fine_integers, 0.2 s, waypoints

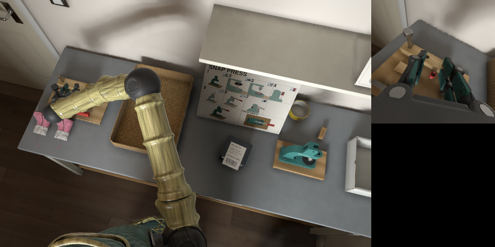R 892 25 114, 73 -29 -62, -37 -93 0, 39. Base. Camera 94 -223 1370, 32 -14 -94, -38 -93 1
89245,2463,11425,26391,-4991,12854,3892,0,0,0

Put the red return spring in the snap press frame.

89333,1349,10925,24983,-6874,12827,3891,-2,1,-1
